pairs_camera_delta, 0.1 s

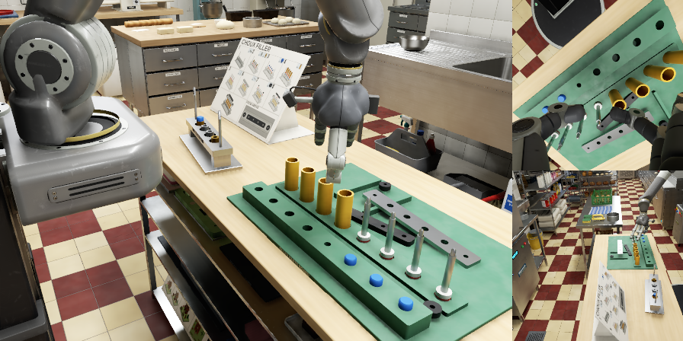R 146 0 837, -2 89 45, 16 -44 89, 36, tips 0 -31 158, 30 123 159, 0 28 160, -30 124 157. Base. Camera 1375, 0 -90 -44

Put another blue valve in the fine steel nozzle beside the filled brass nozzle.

position x=+21 y=+42 z=-38 rotation rx=-0.5 ry=+7.7 rz=+2.7 grip=+1 thumb thumb_x=+0 thumb_y=+0 thumb_z=+0 index index_x=+0 index_y=+2 index_z=-2 middle middle_x=+0 middle_y=+0 middle_z=+0 ring ring_x=+0 ring_y=+0 ring_z=+0 | base forward=+0 left=+0 turn_left=+0.0
